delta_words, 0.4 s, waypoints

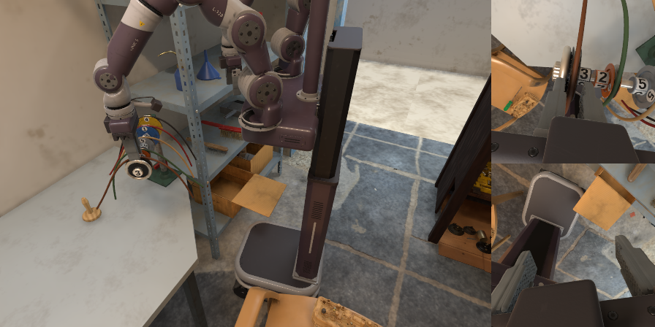R -61 460 1058, 0 100 0, -29 0 96, 94. L -325 473 656, 0 100 0, -13 0 99, 20. Base. Camera 1599, -2 62 78, 100 3 0

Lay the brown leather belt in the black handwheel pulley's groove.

R right 0 cw 1 L right 4 up 28 away 1 tipaway 0 B500500499
